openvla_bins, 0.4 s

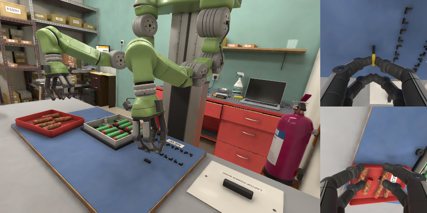R -442 -45 732, 10 98 15, 97 -6 -23, 32, tips 19 -24 146, 18 24 147, -18 24 146, -18 -24 146. L -20 116 462, 12 98 13, 59 -18 78, 0, tips 18 7 146, 18 -8 146, -18 -5 145, -18 4 145. Base. Camera 314, 9 -96 -28

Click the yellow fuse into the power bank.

128 128 128 128 128 128 64 128 128 128 128 128 128 128 128 128 128 128 128 125 114 131 128 128 128 1 128 128 128 128 128 128 128 128 128 128 128 128 128 128 128
